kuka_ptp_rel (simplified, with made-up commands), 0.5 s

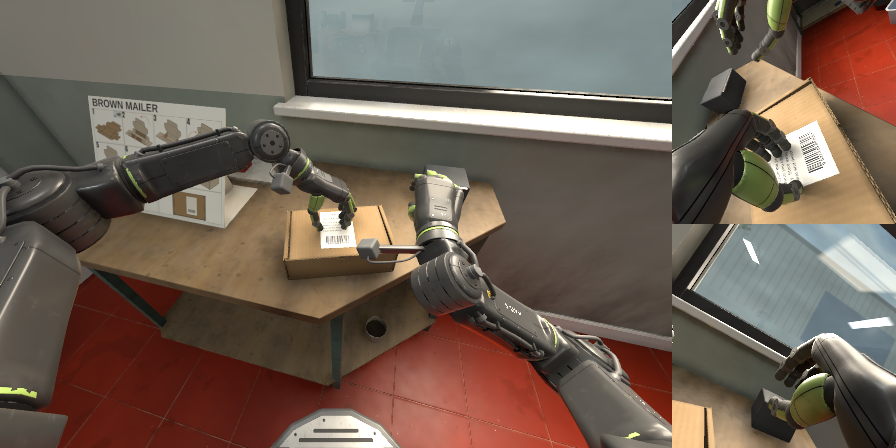R joints 38 33 -47 140 -28 -91 61, 489 -159 167, 81 -8 -58, 56 -18 81, 20, tips 15 30 125, 21 65 125, 4 64 125, -12 65 122, -28 67 109. L joints 94 29 -88 88 109 -60 -23, 491 9 88, -4 -1 -100, -19 98 0, 38, tips 15 -20 125, 21 -74 125, 4 -73 126, -13 -74 122, -27 -76 109. Torso joints 265. Base. Head 0 44. Camera 104 0 458, 72 0 -69, 0 -100 0

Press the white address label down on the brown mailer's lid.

R: PTP_REL {A1 -0.02, A2 0.00, A3 -0.04, A4 0.13, A5 -0.08, A6 -0.09, A7 -0.03}
R: GRIP(19.9)
L: PTP_REL {A1 3.45, A2 1.95, A3 -0.27, A4 8.89, A5 -3.72, A6 1.93, A7 13.03}
L: GRIP(38.6)
L: SET_middle({middle_x 0.0, middle_y 2.6, middle_z -1.8})
